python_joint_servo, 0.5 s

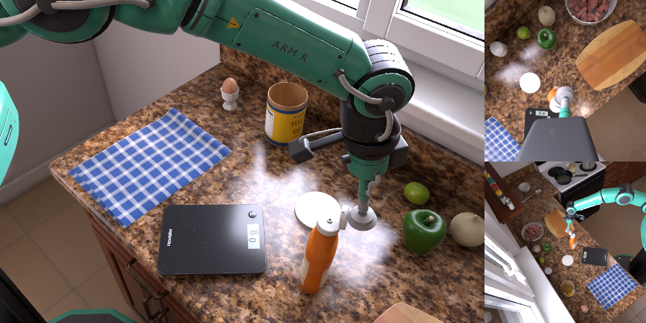R joints -1 57 1 60 0 52 -8, 692 16 232, 18 1 -98, 15 -99 2, 40. Torso joints 948. Camera 477 -347 769, 4 67 -74, 100 -4 2
arm.servo_j([-0.022, 0.992, 0.011, 1.053, 0.003, 0.901, -0.134])
arm.gripper.move(0.040)
torso.move(0.948)

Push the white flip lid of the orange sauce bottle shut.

arm.servo_j([-0.055, 0.923, 0.056, 1.162, -0.005, 0.893, -0.128])
